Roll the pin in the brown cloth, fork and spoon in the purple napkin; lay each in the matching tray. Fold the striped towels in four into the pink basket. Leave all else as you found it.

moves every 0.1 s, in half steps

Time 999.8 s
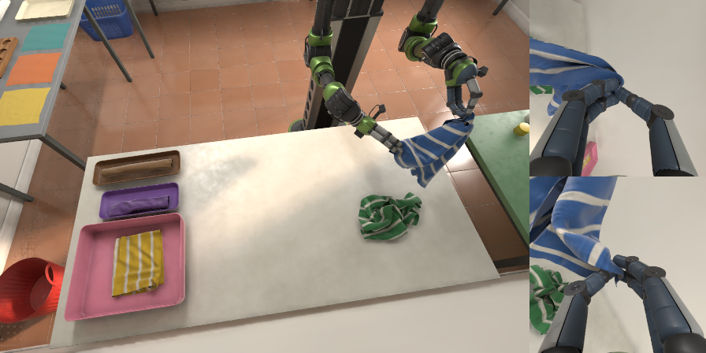C564 R607676364567501425461415464000t500494646i512502648m488503647e554681483 L647646373514543411502410457000t500505642i512493646m488497644e660681503

R475442502484520540500 L517502505
R475442502484522538500 L517502505498500500500
R475442502485522534500 L517502505
R476442500485524532500 L517502505
R475442502485526530500 L518502503498500500500
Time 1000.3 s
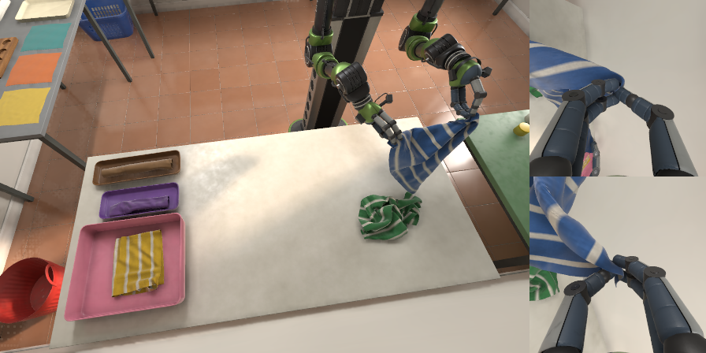C564 R601664364553509416481404478000t500494645i512502648m488503647e555681483 L651647374514542411502409458000t500505642i512493646m488497644e661681505

R475442502486528528500 L518500503
R475442502486528528500 L518500503
R478444501486528524500 L517502505
R478448501488528522500 L516502504498500500500
R482458501489524517500 L512502504
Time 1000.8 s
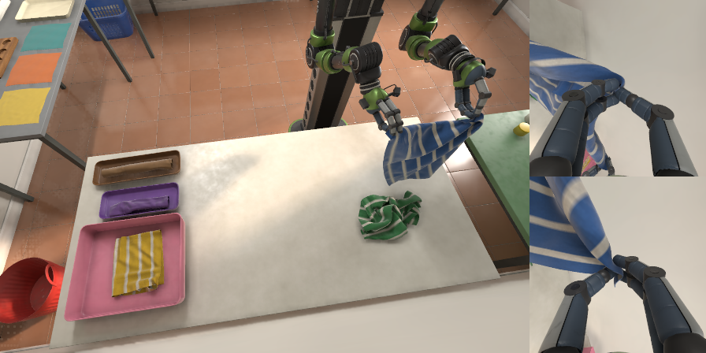C564 R595653363533508406497401490000t500494645i512502648m488503647e557681482 L655648374514542410502409458000t500505642i512493646m488497644e662681506

R487468504492520511500 L510500504
R491480503
R495488503
hold
hold
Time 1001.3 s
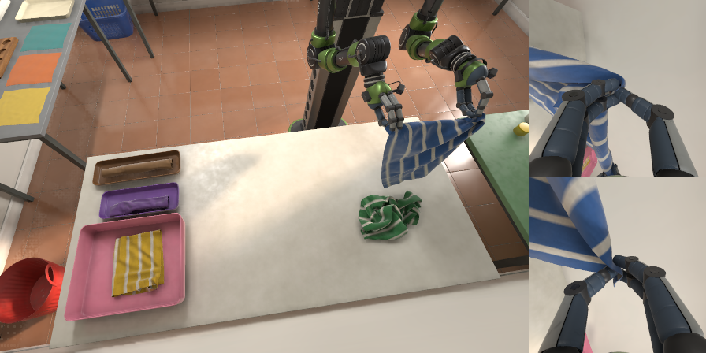C564 R593649363525507403501400493000t500494645i512502648m488503647e558680480 L656648374514541410502409459000t500505642i512493646m488497644e662681507

hold
hold
hold
hold
hold
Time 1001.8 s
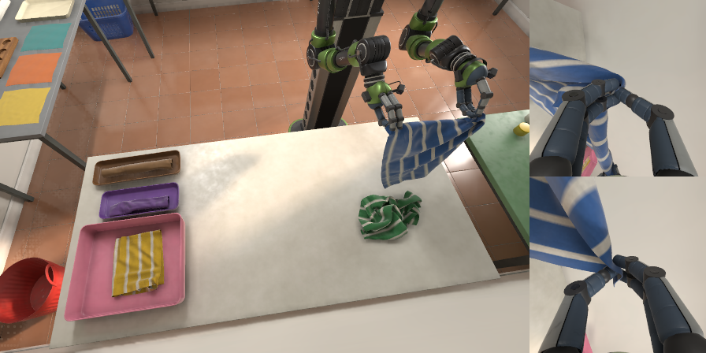C564 R593648363525507403501400493000t500494645i512502648m488503647e558680480 L656648374514541410502409459000t500505642i512493646m488497644e662681507

hold
hold
hold
hold
hold
